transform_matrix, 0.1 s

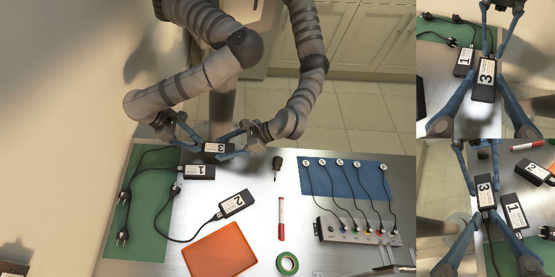R 416 -313 63, 32 56 -76, 87 -50 -1, 19. L 465 -242 59, -35 -68 -64, -88 47 -1, 49. Camera 854 -462 814, -50 22 -84, 41 91 0
right matrix: 0.386 0.867 0.315 0.416 0.658 -0.498 0.565 -0.313 0.647 -0.011 -0.763 0.063; gripper: 0.019
left matrix: -0.304 -0.885 -0.353 0.465 -0.568 0.466 -0.679 -0.242 0.765 -0.006 -0.644 0.059; gripper: 0.049

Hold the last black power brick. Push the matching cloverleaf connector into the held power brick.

right matrix: 0.391 0.864 0.317 0.416 0.661 -0.503 0.557 -0.315 0.641 -0.008 -0.768 0.063; gripper: 0.000
left matrix: -0.304 -0.883 -0.358 0.466 -0.567 0.470 -0.677 -0.239 0.765 -0.003 -0.644 0.060; gripper: 0.039
